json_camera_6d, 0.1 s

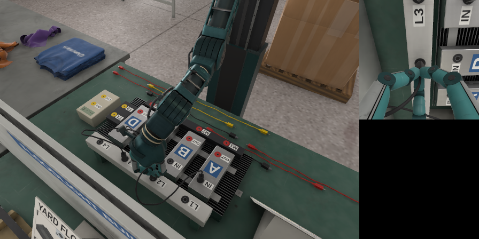R -83 151 663, -2 67 74, 91 -29 29, 0, tips 0 -7 152, 8 4 152, -8 5 152. Base. Camera 769, 3 -67 -74
{"arm": {"position": [-0.083, 0.151, 0.663], "rotation": [-0.407, -0.681, 0.609, 0.913, -0.286, 0.290], "gripper": 0.000, "thumb": [0.000, -0.007, 0.152], "index": [0.008, 0.004, 0.152], "middle": [-0.008, 0.005, 0.152]}, "base": [0.000, 0.000, 0.000]}

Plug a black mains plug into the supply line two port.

{"arm": {"position": [-0.083, 0.153, 0.666], "rotation": [-0.406, -0.682, 0.608, 0.914, -0.287, 0.289], "gripper": 0.024, "thumb": [0.000, 0.015, 0.138], "index": [-0.019, -0.011, 0.130], "middle": [0.021, -0.012, 0.129]}, "base": [0.000, 0.000, 0.000]}
